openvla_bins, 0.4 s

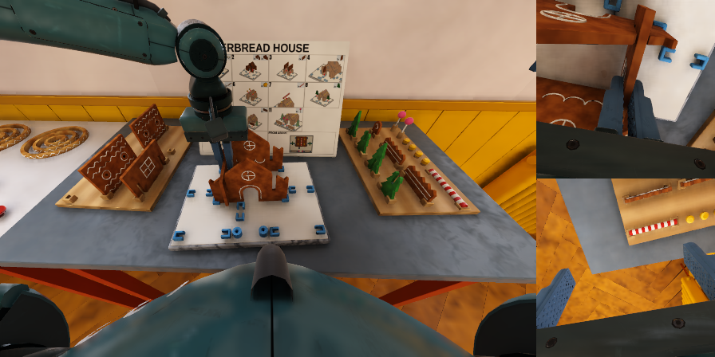R 397 -124 214, -1 69 72, 1 -72 69, 110. L -94 -34 398, 0 69 73, -100 3 -3, 7. Base. Head 1 47. Camera 358, 0 -69 -73

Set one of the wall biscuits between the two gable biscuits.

128 128 128 128 128 128 255 128 133 133 128 128 128 16 128 128 128 128 128
